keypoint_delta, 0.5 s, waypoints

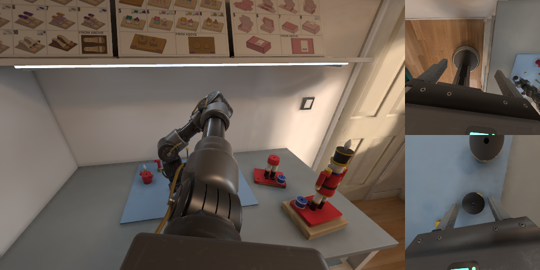R -85 602 504, 15 99 7, 42 0 -91, 69. L -403 131 -33, 0 100 0, 9 0 100, 110. Base. Head -85 28. Camera 635, 0 47 88, 100 0 0

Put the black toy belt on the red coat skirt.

R500510500522499455481499544 L500500500 B500500500
